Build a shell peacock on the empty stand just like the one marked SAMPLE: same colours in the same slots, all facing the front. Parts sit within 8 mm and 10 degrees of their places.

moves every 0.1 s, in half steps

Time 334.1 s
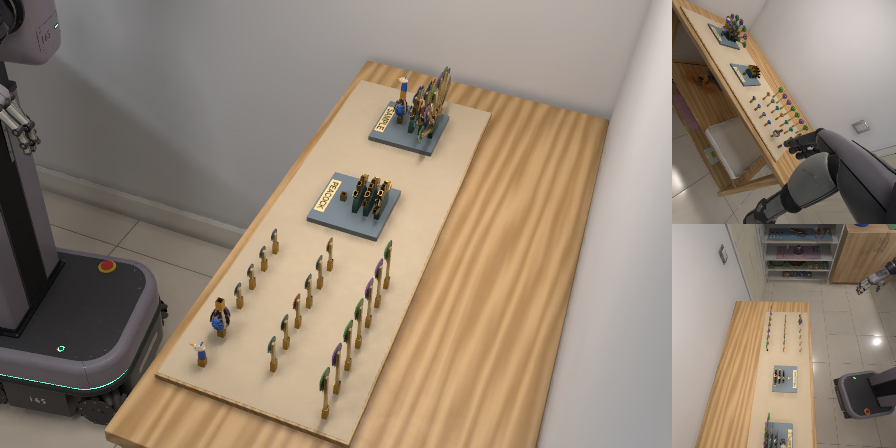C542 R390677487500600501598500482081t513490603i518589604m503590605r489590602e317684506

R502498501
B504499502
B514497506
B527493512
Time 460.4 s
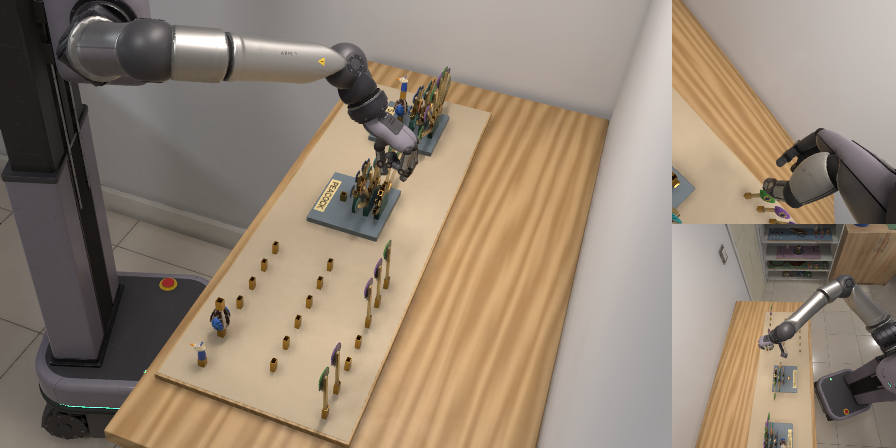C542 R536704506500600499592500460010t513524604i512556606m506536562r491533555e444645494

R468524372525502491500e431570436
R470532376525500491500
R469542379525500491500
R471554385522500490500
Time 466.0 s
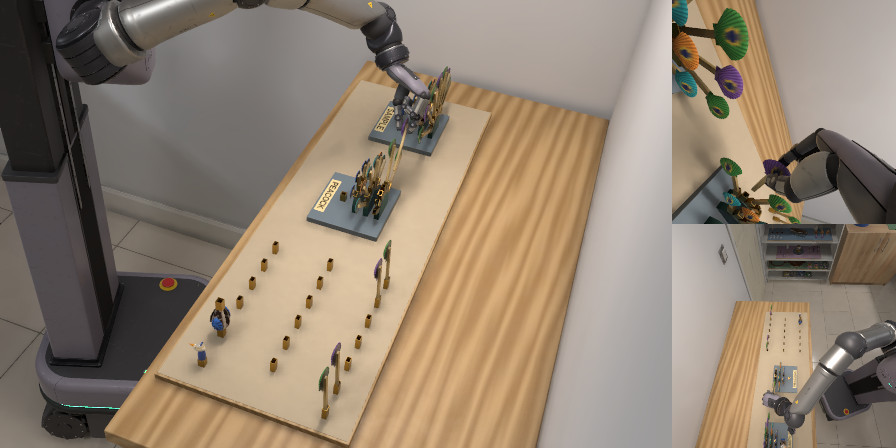C542 R547717561483588456591498460001t513529604i514547606m506538553r491535548e474645555

R495508503
hold
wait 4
R497498499
hold
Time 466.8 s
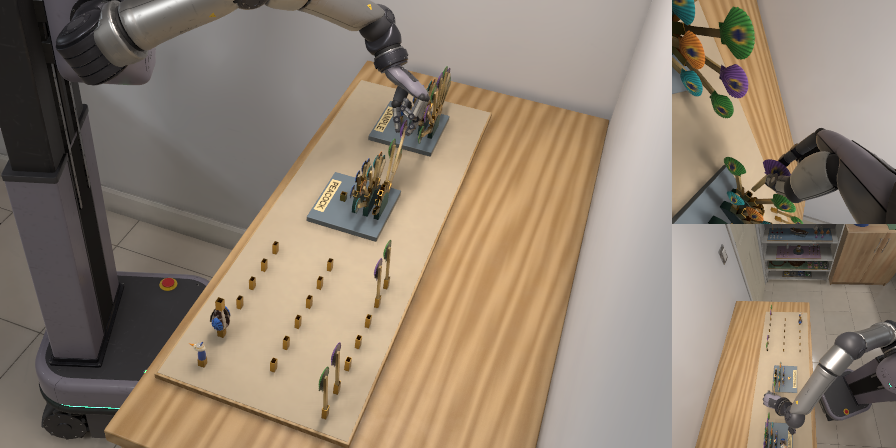C542 R547718562483588457591498460001t513529604i514547606m506538553r491535548e474645555

R497498499
hold
hold
Rr500499502
hold
hold
Rr500499501
hold
Rr500499501
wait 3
R493504497
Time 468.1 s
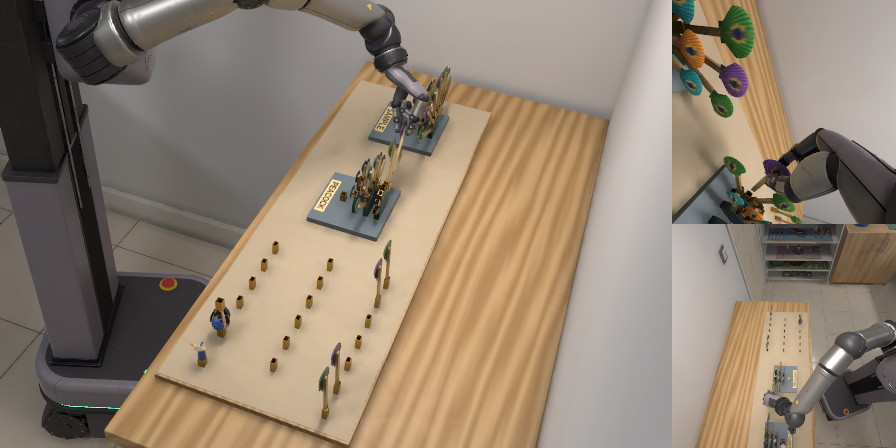C542 R547718561483588457591498460001t513529604i514547606m506538553r491533550e474645555

R491508494
R491512489
R492512488
R492512488e502504489
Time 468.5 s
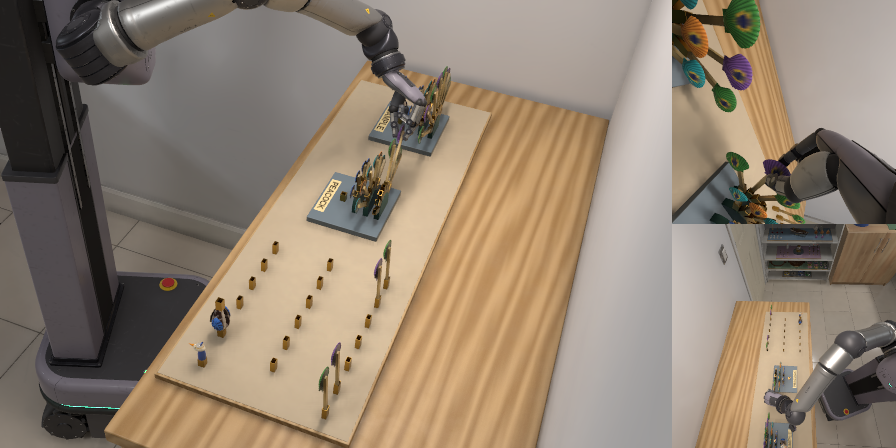C542 R545720560483588457591498460001t513529604i514547606m506538553r491533550e474644554

R493512490e501504487
R492514488
R491516487
R493516486
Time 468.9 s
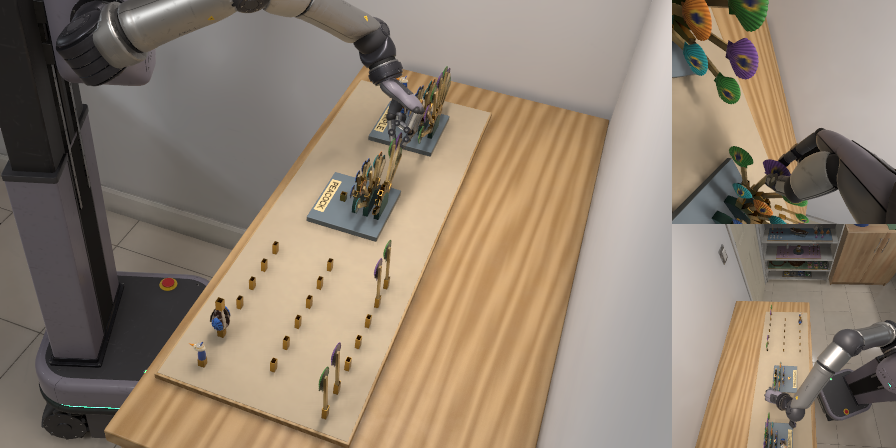C542 R544723557483588457591498460001t513529604i514547606m506538553r491533550e474645552

R494514487
hold
hold
hold
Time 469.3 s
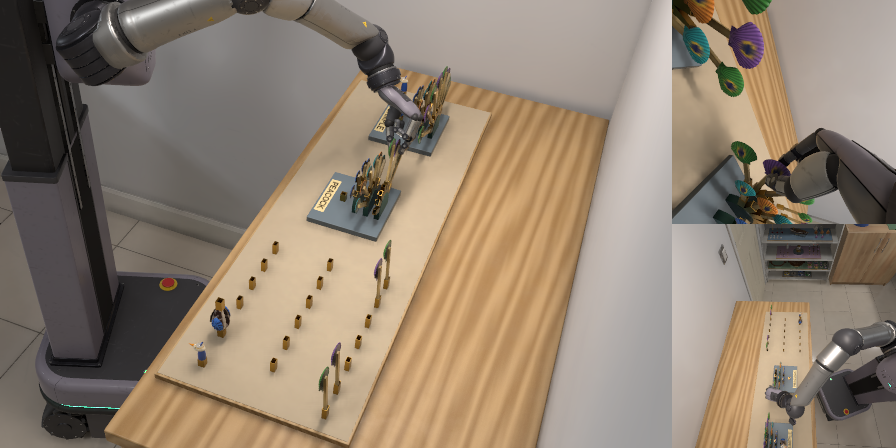C542 R544725556483588457591498460001t513529604i514547606m506538553r491533550e474645552

R497500499t501509497i502491497r500499500
Rt500503499i500497499
Rt500499500i500501500r500501500
Rt500498500i499502500r500501500
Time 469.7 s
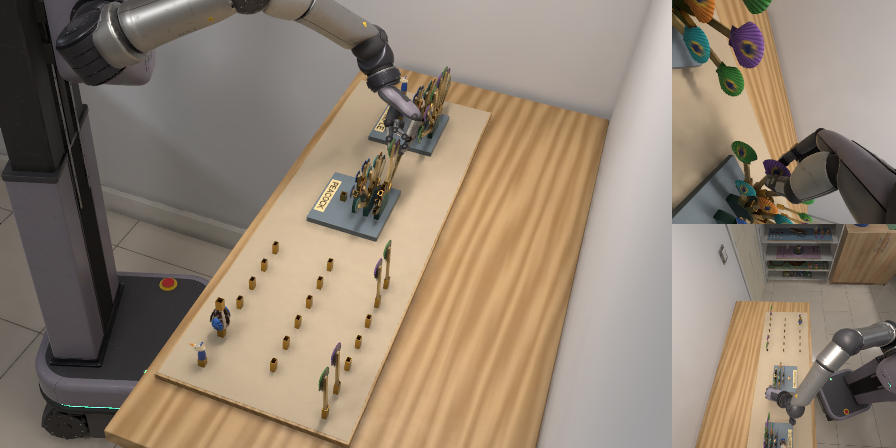C542 R544725556483588457591498460003t513528604i514549606m506538553r491533550e474645552

R498498501t500497500i500503500
R499494503t500496500i499504500
R503482512t500495500i499507499m500498503r500500502
R506466520t500498500i499505499m500498504r500500504
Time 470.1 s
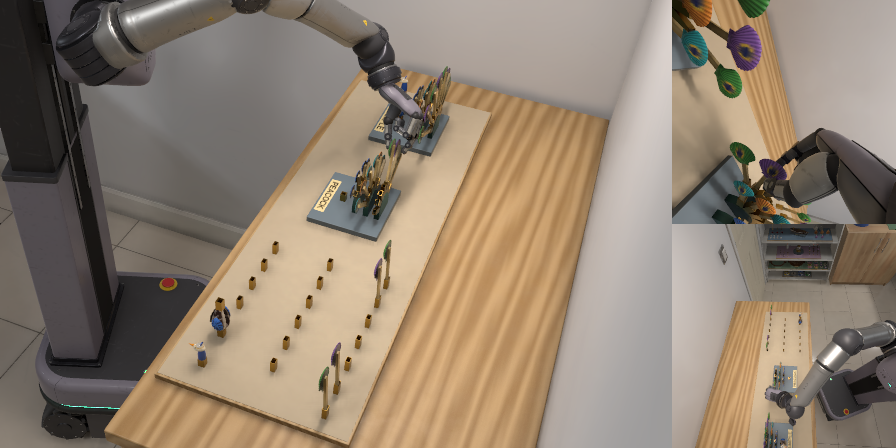C542 R544724556483588457591498460009t513523604i513554605m506536554r491533552e474645552

R509446525502500499500m500500505
R508432516505500497500i500501500m500500503
R505428482509500496500r500500501
R496438440514500496500m499500502r500500501e474454433
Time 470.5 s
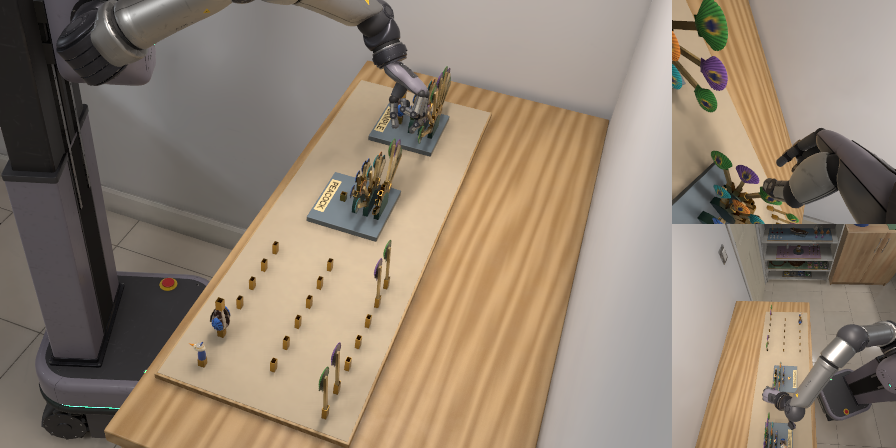C542 R546712557484590460591498460010t513523604i513556605m506536558r491533555e472640551

R488456402517500493500e466454405
R482474382519500492500m500500502e459462392
R476488374519500492500m500500502e454472391
R475498372519500492500e451484391
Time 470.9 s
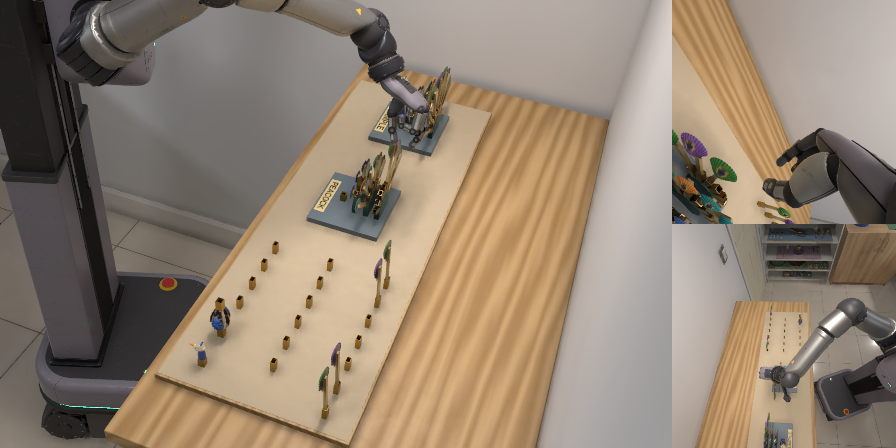C542 R543708536488595471591499459010t513523604i513556605m505536560r491533555e465633533

R473506374519500492500m500500502e449496392
R473512374519500492500
R473516374519500492500m500501501
R473520374520500494500
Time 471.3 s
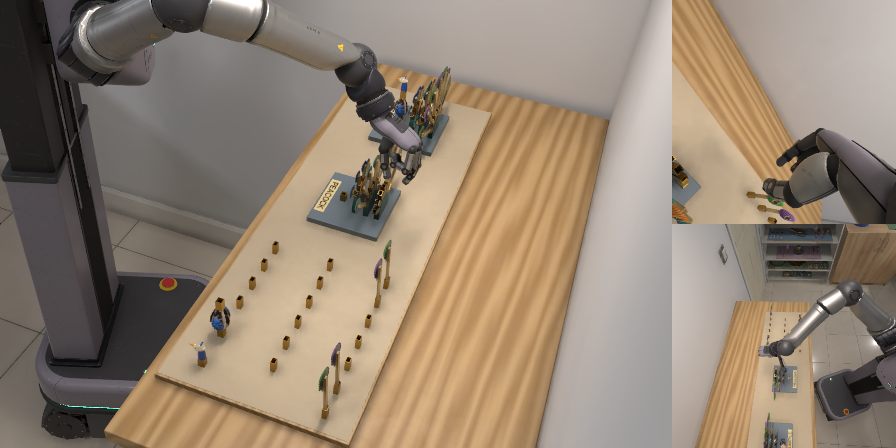C542 R539711512493598483591499460010t513523604i513556605m505536562r491533555e456633514

R473526374519500492500e445538407
R473530376519500492500e446548411
R473538381519500492500e449556421
R476542389517500493500e456560433
